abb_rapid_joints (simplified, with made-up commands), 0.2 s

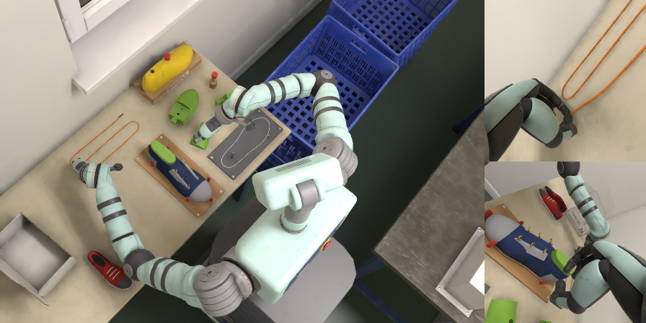R joints 50 59 -41 127 92 -71 3, 423 -104 968, 27 2 -96, 14 99 6, 8, tips 14 25 90, 15 54 92, 5 36 62. L joints 46 22 -19 70 36 -80 45, 642 218 819, 0 11 -99, -100 1 0, 0, tips 15 -33 91, 16 -43 92, 5 -38 52. Torso joints 252. Base. Camera 39 414 2436, 15 -34 -93, -74 -66 12
T_ROB_R: MoveAbsJ [50.3,59.3,-41.1,126.9,91.7,-71.2,3.3], v10, fine, tool0;
T_ROB_R: g_MoveTo 7.6;
T_ROB_R: Set_thumb [14.4,24.9,90.0];
T_ROB_R: Set_index [14.6,53.7,91.6];
T_ROB_R: Set_middle [5.3,36.5,62.2];
T_ROB_L: MoveAbsJ [45.8,21.9,-19.1,70.3,36.3,-80.5,45.0], v10, fine, tool0;
T_ROB_L: g_MoveTo 0.0;
T_ROB_L: Set_thumb [14.7,-32.5,91.1];
T_ROB_L: Set_index [16.0,-42.6,91.7];
T_ROB_L: Set_middle [5.4,-37.6,52.2];
Set_torso [252.5];
Set_base [0.0,0.0,0.0];

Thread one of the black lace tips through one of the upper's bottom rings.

T_ROB_R: MoveAbsJ [50.3,59.3,-41.1,126.9,91.7,-71.3,3.3], v10, fine, tool0;
T_ROB_R: g_MoveTo 7.9;
T_ROB_R: Set_thumb [14.4,24.7,90.1];
T_ROB_R: Set_index [14.4,54.0,91.8];
T_ROB_R: Set_middle [4.9,36.5,62.7];
T_ROB_L: MoveAbsJ [43.8,23.4,-18.0,78.8,40.0,-86.2,43.6], v200, fine, tool0;
T_ROB_L: Set_thumb [15.8,-40.6,86.0];
T_ROB_L: Set_index [18.2,-34.0,86.0];
T_ROB_L: Set_middle [5.4,-37.7,52.2];
Set_base [0.0,0.1,0.0];
